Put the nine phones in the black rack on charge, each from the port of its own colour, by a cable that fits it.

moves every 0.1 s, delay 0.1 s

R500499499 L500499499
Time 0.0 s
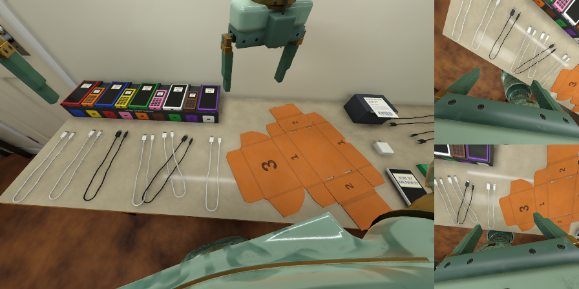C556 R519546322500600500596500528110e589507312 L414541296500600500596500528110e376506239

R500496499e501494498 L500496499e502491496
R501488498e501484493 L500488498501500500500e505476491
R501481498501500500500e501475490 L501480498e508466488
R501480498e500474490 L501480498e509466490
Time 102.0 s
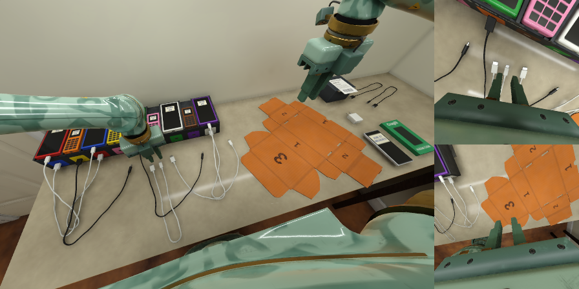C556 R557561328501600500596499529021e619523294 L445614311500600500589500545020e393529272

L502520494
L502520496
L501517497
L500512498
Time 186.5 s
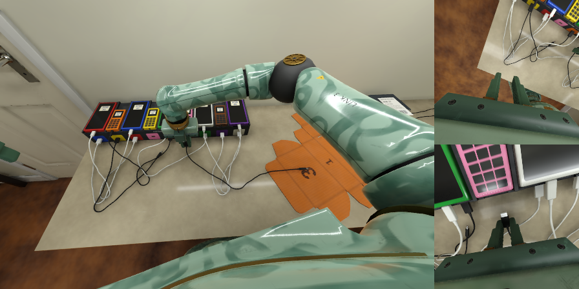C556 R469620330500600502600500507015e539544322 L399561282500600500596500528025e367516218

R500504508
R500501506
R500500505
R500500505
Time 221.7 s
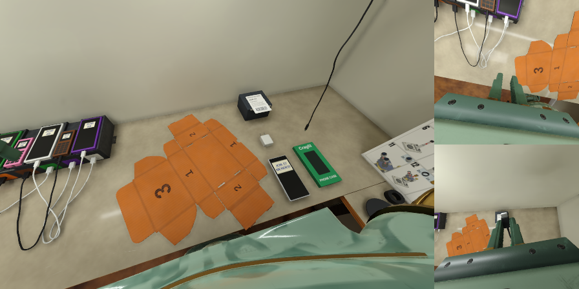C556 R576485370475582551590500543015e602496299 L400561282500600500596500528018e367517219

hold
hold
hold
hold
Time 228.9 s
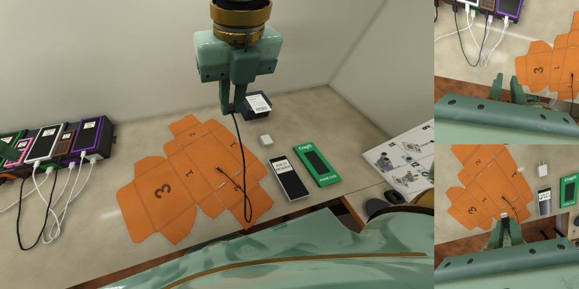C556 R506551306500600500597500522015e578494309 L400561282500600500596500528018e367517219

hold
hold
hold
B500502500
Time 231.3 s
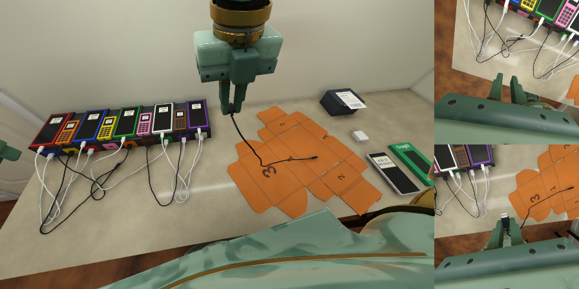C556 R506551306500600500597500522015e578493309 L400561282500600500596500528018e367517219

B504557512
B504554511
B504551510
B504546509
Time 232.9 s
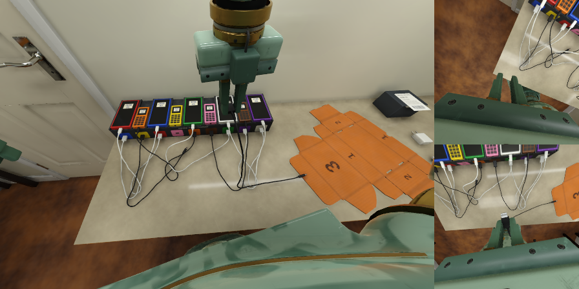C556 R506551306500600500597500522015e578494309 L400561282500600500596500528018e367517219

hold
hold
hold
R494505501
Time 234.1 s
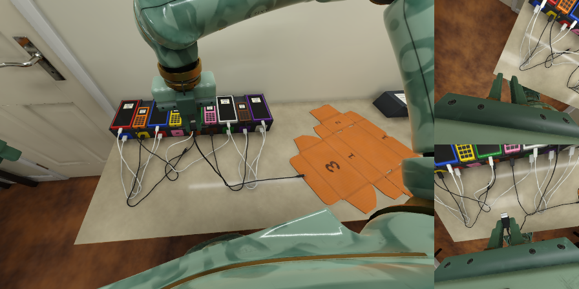C556 R482572310501600499599499515015e553503317 L400561282500600500596500528018e367517219

R457538511501504501500
R464535518501504501500
R472533526
R482529535502501502500
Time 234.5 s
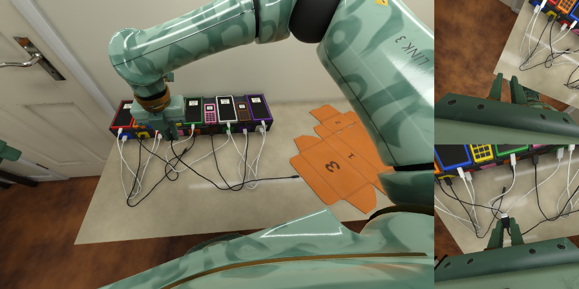C556 R465588316501600500600499509015e535515318 L400561282500600500596500528018e367517219

R489528540
R494528537
R495530530
R497532520
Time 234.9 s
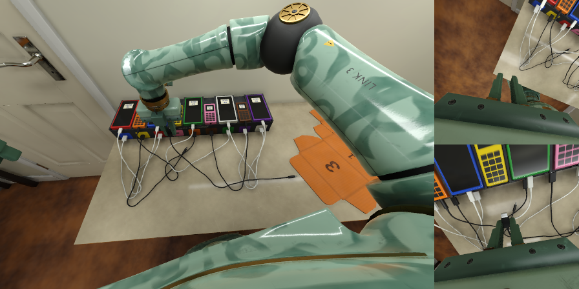C556 R459600330500600501600500508015e529527318 L400561282500600500596500528018e367517219

R498534512502500500500
R500532507
R500529504
R500523502
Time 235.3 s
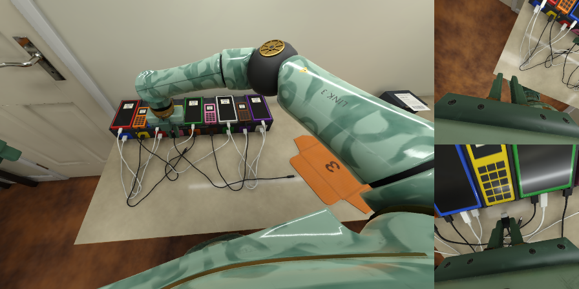C556 R458614336500600502600499508015e525538317 L400561282500600500596500528018e367517219

R500516501500500501500
R501508501
R501504500
hold
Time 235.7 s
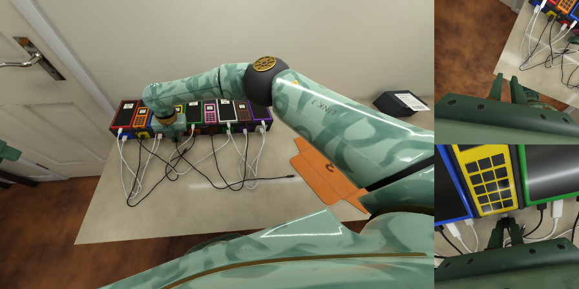C556 R458621337500600502600500508015e524543316 L400561282500600500596500528018e367517219

hold
R500499500
hold
hold
hold
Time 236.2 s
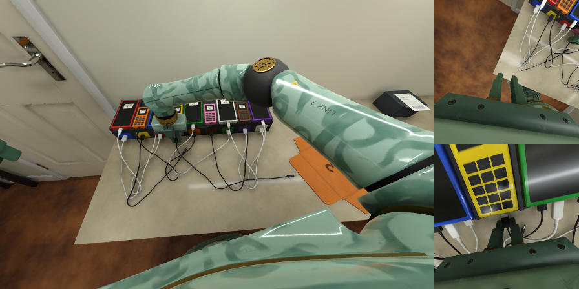C556 R458622337500600502600500508015e524543316 L400561282500600500596500528018e367517219

R500499501
R500498504
R499498506
R499498507
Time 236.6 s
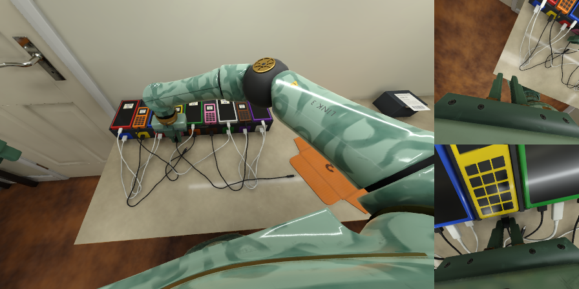C556 R458621338500600502600500508015e524543316 L400561282500600500596500528018e367517219

R499499507
R500500508
R500500507
R500499507
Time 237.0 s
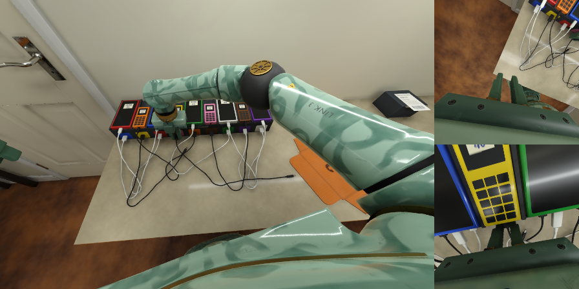C556 R458621341500600501600500508015e523545315 L400561282500600500596500528018e367517219

hold
R499499506
hold
hold
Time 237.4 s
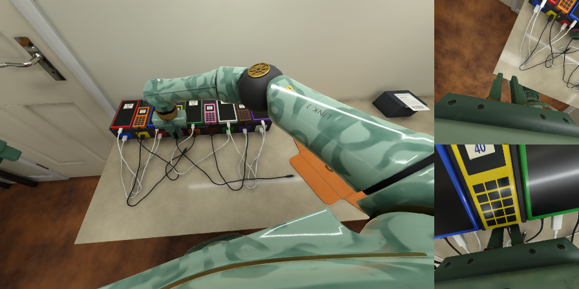C556 R458621342500600501600500508015e522545315 L400561282500600500596500528018e367517220

R499499506
R499499508
R499499510
R499499510
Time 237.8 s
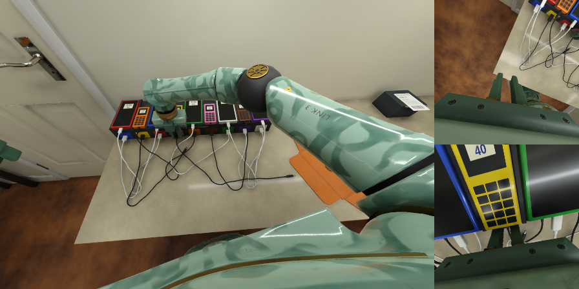C556 R457621342500600500600500508015e521546315 L400561282500600500596500528018e367517220

R499499509
hold
hold
R499499505
R500499503
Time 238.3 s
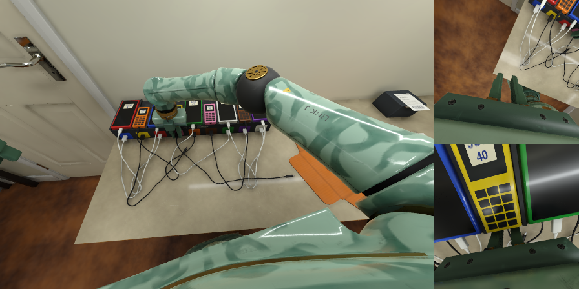C556 R457621343500600500600500508015e521546315 L400561282500600500596500528018e367517220

R500499500
R500499499
R500499498
hold
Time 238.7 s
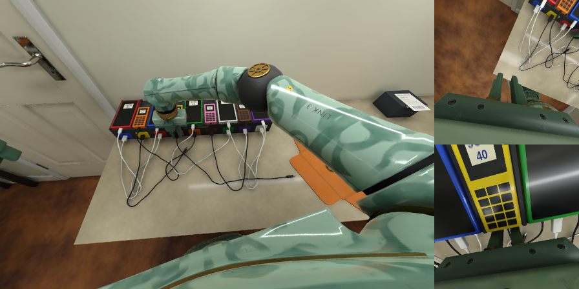C556 R458621343500600502600500508015e522545315 L400561282500600500596500528018e367517219

hold
R500499498500500500510
hold
hold
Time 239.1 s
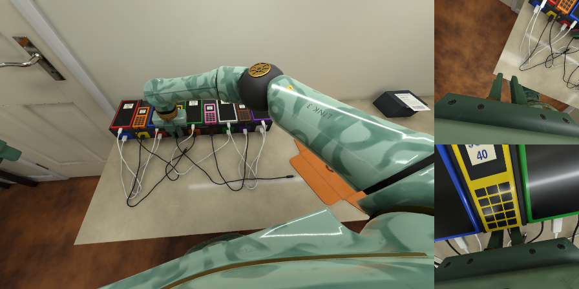C556 R458621343500600502600500508017e522545315 L400561282500600500596500528018e367517219

R500499500
hold
hold
hold
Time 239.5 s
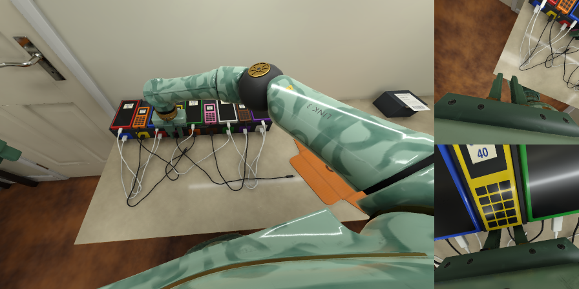C556 R457621342500600502600500508025e522545315 L400561282500600500596500528018e367517219

R501495499 L508502500500504500500
R501488498 L519505502500509500500
R501477496 L534509504500516501500
R501468493 L546513505500522501500
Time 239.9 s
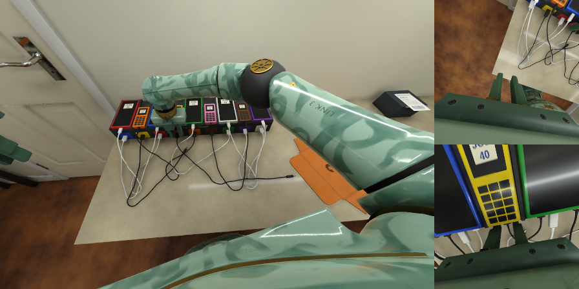C556 R458618342500600502600500508025e523543316 L405563283500600500598500520018e367516221

R503458491499500500500 L554516506500526500500
R508452489498500500500e514465506 L558517506500528499500
R521455489498499500500 L559517507500528499500
R535462491498498499500 L560517506500528499500
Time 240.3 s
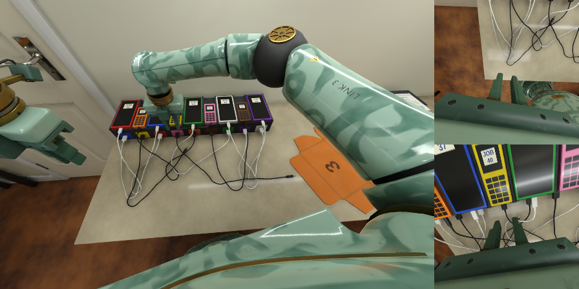C556 R460601338499600501600501508025e527532318 L427570286499600500599501483018e372513237

R548470492499497499500 L560518507500528500500
R556475493499496500500 L560518507501529500500
R560478493499496500500 L560517507501529499500
R561479494499497499500 L560517506500529499500
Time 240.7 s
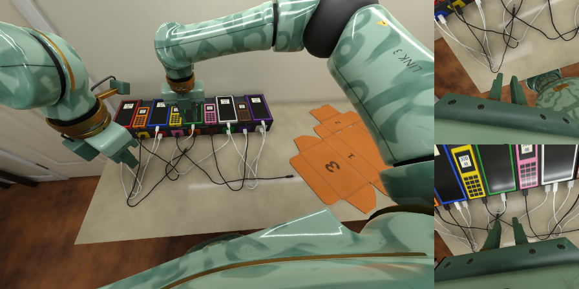C556 R480588335499600501599501513025e547521322 L451577289499600500584501445018e384513259

R561480494499497499500 L559518507500528499500
R561480493499496499500 L559518507501528499500
R561479493499496499500 L557516506501527499500
R560479493499496499500 L552515505501525500500
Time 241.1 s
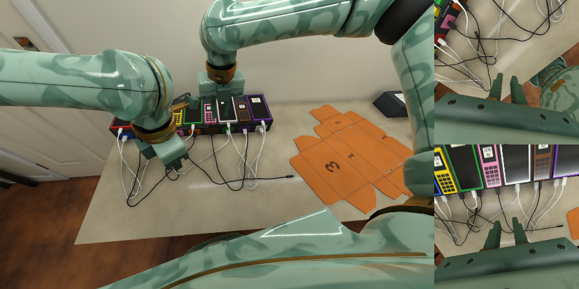C556 R504580333499600501598501518025e572515320 L475585292500600500556500417018e403519278

R560479493499497499500 L540511505501519500500
R560479494499497499500 L526507504500513499500
R559479494500496499500 L513503502500507499500
R559479494500496499500 L504501500
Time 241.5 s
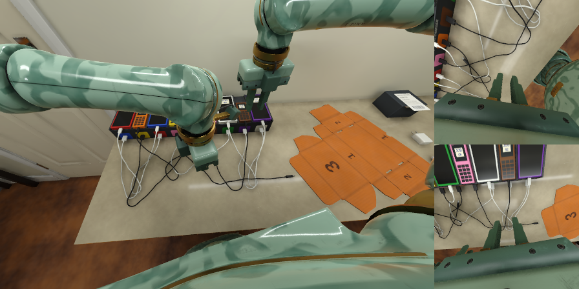C556 R529571331499600500597501523025e596513311 L490589294500600499534499406018e419525286

R558480494499497499500
R554482494499497499500
R541486495499497499500
R527490497
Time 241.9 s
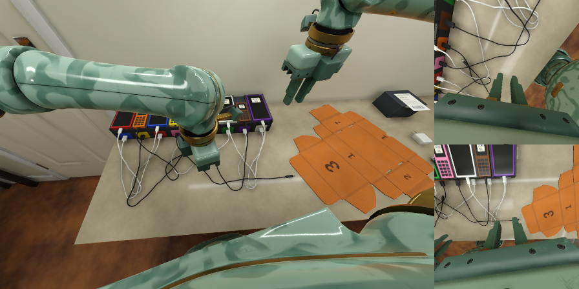C556 R552563329499600501596501527025e615516297 L490589294500600500533500406018e419525287

R513495499
R505499500
hold
hold
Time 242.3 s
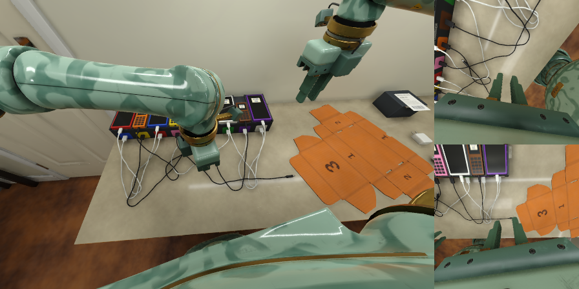C556 R557561328500600500596500528025e619518292 L490589294500600500533500406018e420525287

hold
B499495498
B498488493
B497479488
B496470484
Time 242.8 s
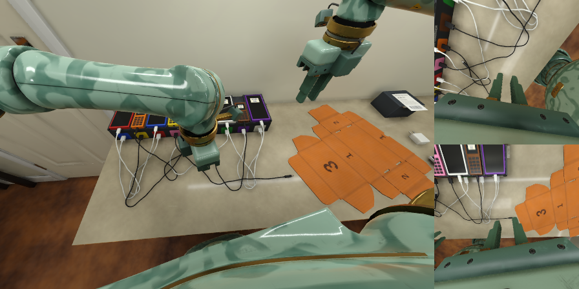C556 R557561328500600500596500528025e620518293 L491589294500600500533500406018e420525287

B494463480
B493458477
B492454474
B492451473
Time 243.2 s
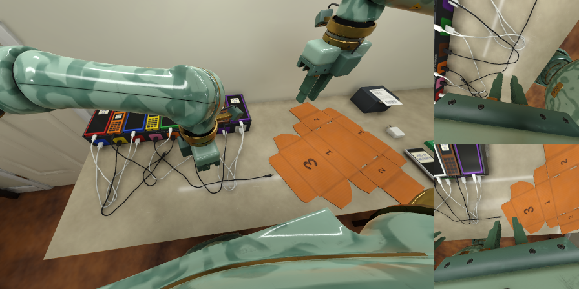C556 R557562328500600500596500528025e619518293 L490589294500600500533500406018e420525287

B492450473
B493451474
B493455475
R499499499 B493459477
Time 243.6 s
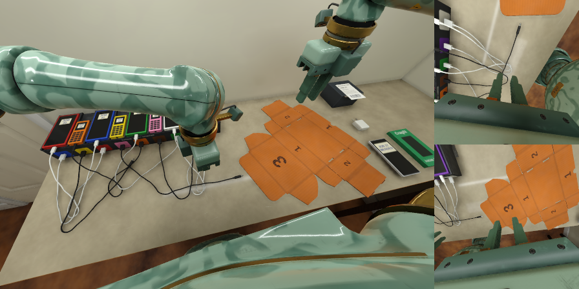C556 R557562328500600500596500528025e619518292 L490589294500600500533500406018e419525287

B494465481
B496473485
B497481489
B499490494
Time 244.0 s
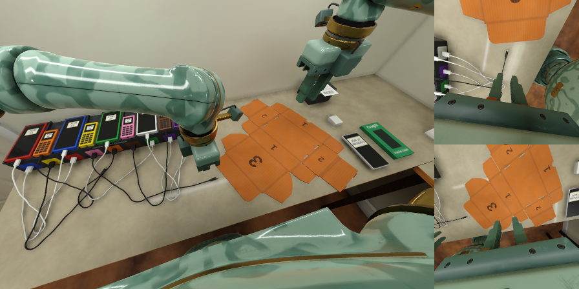C556 R557562328500600500596500528025e618518293 L490589294500600500533500406018e419525287

hold
hold
hold
hold
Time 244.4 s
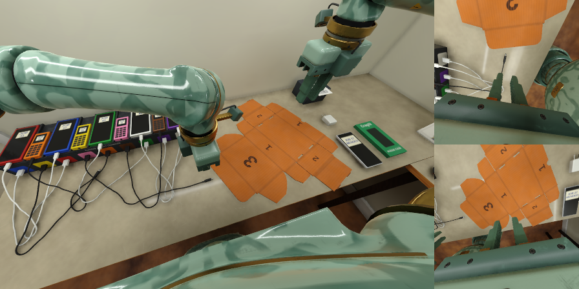C556 R557561328500600500596500528025e619518293 L490589294500600500533500406018e420525287

L501500500
L500504500
L500510500
L502519501
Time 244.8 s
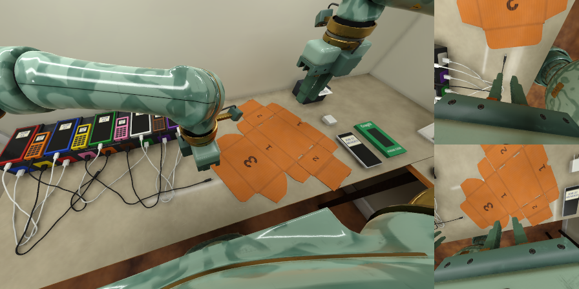C556 R557561328500600500596500528025e619518293 L490590295500600500533500406018e420526287

L503526502
L503532502
L503534503
L503533503
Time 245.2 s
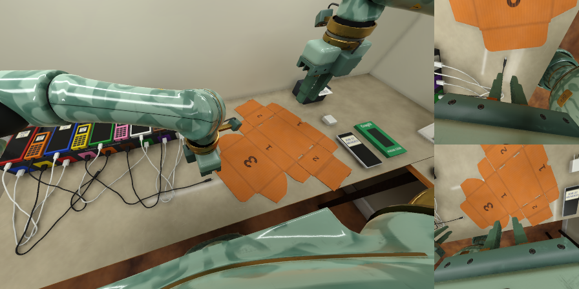C556 R557562328500600500596500528025e619518293 L491600295500600499533500406018e421533288

L503529502
L502522501
L501514501
L501507501
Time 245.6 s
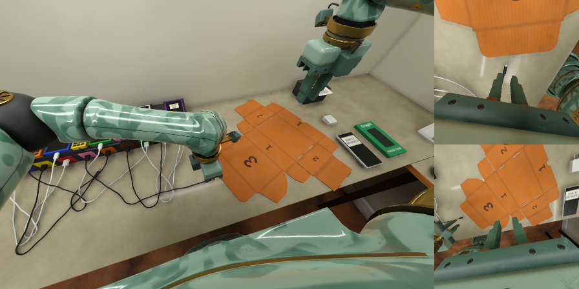C556 R557561328500600500596500528025e619518293 L492612296500600499533499406018e423542288

hold
L500499499
hold
L499500499
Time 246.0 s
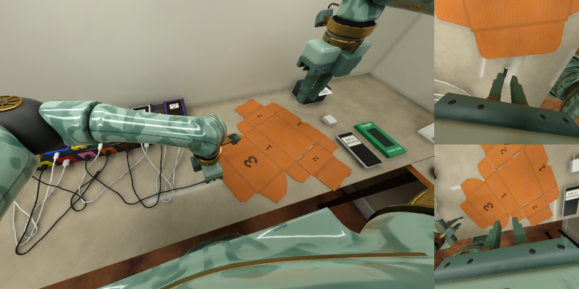C556 R557561328500600500596500528025e619518293 L493614297500600500533500406018e423544288

L498505500
L497510499500499500500e497511498
L495516499500498500500
L494520498
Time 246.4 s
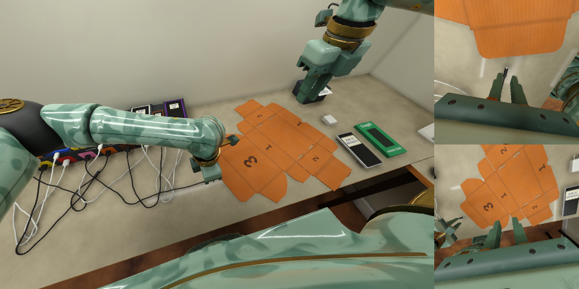C556 R557562328500600500596500528025e619518293 L492616296500600500534500406018e422546288

L494520499501499500500
L497518499
L499513499
L500508499
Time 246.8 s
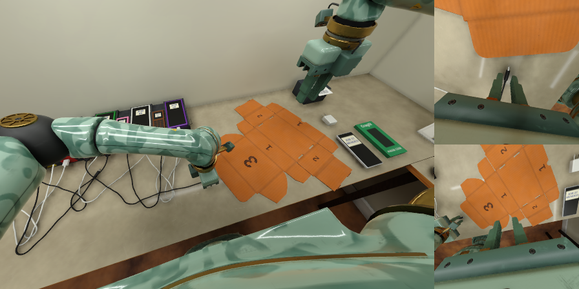C556 R557561328500600500596500528025e619518293 L490624296500600500535500406018e421552286

L500503500
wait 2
L500501499
L500502500
L500503500
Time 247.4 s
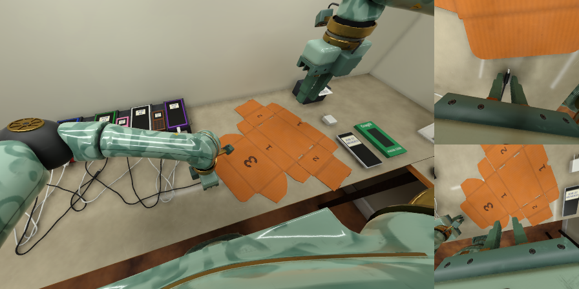C556 R557561328500600500596500528025e619518293 L490627296500600500535500406018e421553286

L500504500
L500505500
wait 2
L500504500500499500482
L500503500
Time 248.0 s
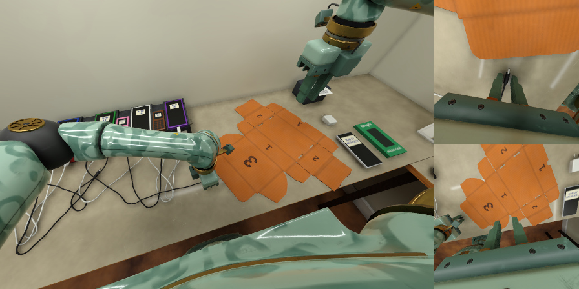C556 R557561328500600500596500528025e619518293 L490627296500600500535500406018e421553286

L500502499
L500501499
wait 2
L499496499
L498490499
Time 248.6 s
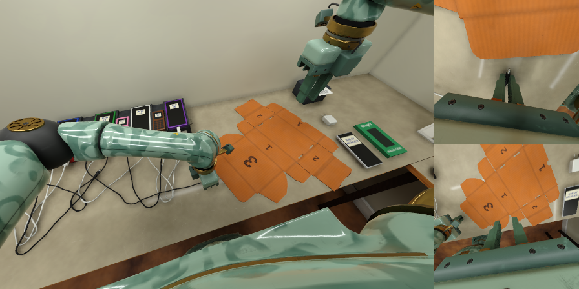C556 R557561328500600500596500528025e619518293 L490627296500600500536500407008e421553286

L496480500
L495472501
L495466501
L493465501
